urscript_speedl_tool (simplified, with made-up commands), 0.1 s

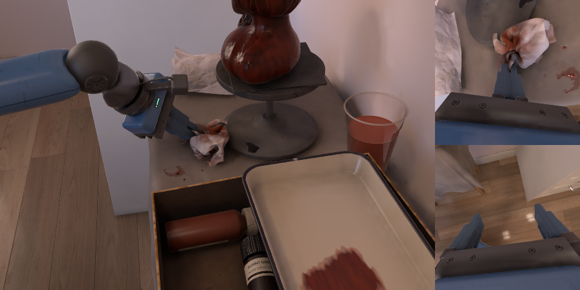R -329 394 92, 49 87 -4, 8 -10 -99, 94. L -79 518 760, 52 77 37, -28 56 -78, 3. Camera 540, -3 59 81, 100 5 0

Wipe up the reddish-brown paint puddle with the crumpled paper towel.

right: speedl(in_tool([0.000, 0.000, 0.000, 0.00, 0.00, 0.00]), a=5)
right: rq_move(0)
left: speedl(in_tool([0.013, 0.006, -0.009, 0.15, -0.02, 0.08]), a=5)
left: rq_move(239)
